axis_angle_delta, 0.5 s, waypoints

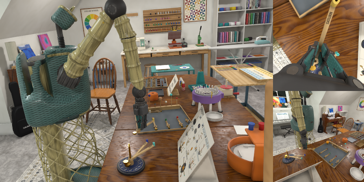R 464 -431 902, 1 1 -100, 56 -83 0, 11. Base. Camera 132 -1646 1560, 24 92 -32, 96 -27 -8

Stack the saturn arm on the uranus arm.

position: -8.6 -17.2 3.9; rotation: -0.01 0.01 -1.00 33.1; gripper: 0.0
base: 0.0 0.0 0.0
